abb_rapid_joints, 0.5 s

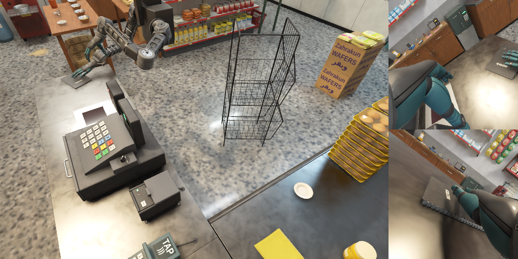R joints 18 24 -38 101 -5 -51 41, 601 -114 823, 36 5 -93, 92 13 36, 30, tips 56 104 75, 27 143 97, 5 153 102, -17 144 97. L joints 80 51 -62 125 61 -97 65, 491 160 1119, 0 0 -100, -100 0 0, 96, tips 15 12 123, 21 -106 124, 4 -106 125, -12 -107 122. Torso joints 341. Base. Camera 639 1680 1861, -35 -59 -72, -86 51 0
T_ROB_R: MoveAbsJ [17.7,23.9,-37.5,101.1,-4.5,-51.3,41.1], vmax, fine, tool0;
T_ROB_R: g_MoveTo 29.5;
T_ROB_R: Set_thumb [56.0,103.6,74.5];
T_ROB_R: Set_index [26.8,143.3,96.8];
T_ROB_R: Set_middle [4.7,153.1,101.5];
T_ROB_R: Set_ring [-17.3,144.4,97.4];
T_ROB_L: MoveAbsJ [79.9,50.7,-61.9,124.9,61.0,-96.8,65.2], vmax, fine, tool0;
T_ROB_L: g_MoveTo 96.0;
T_ROB_L: Set_thumb [15.1,12.0,123.1];
T_ROB_L: Set_index [21.1,-105.7,124.2];
T_ROB_L: Set_middle [4.0,-106.2,125.3];
T_ROB_L: Set_ring [-12.5,-106.9,121.6];
Set_torso [341.3];
Set_base [0.0,0.0,0.0];

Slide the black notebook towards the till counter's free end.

T_ROB_R: MoveAbsJ [16.2,23.1,-37.7,98.4,-6.7,-48.3,42.2], vmax, fine, tool0;
T_ROB_R: g_MoveTo 29.6;
T_ROB_R: Set_thumb [56.0,103.7,74.5];
T_ROB_R: Set_index [26.7,143.3,96.8];
T_ROB_R: Set_middle [4.8,153.1,101.5];
T_ROB_R: Set_ring [-17.2,144.4,97.4];
